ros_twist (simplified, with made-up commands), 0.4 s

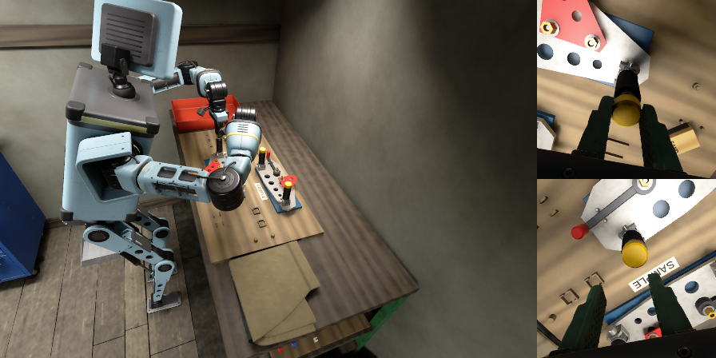R 462 -178 202, 0 0 -100, 36 93 0, 42. L 422 84 184, 0 0 -100, -13 99 0, 27. Base. Camera 187 -996 903, 32 67 -67, 93 -36 9

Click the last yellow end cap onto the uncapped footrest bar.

right_twist: {linear: {x: 0.000, y: 0.000, z: 0.000}, angular: {x: 0.00, y: 0.00, z: 0.00}}
right_gripper: {position: 0.042}
left_twist: {linear: {x: 0.002, y: 0.000, z: -0.056}, angular: {x: 0.00, y: 0.00, z: 0.00}}
left_gripper: {position: 0.000}
cmd_vel: {linear: {x: 0.000, y: 0.000}, angular: {z: 0.000}}
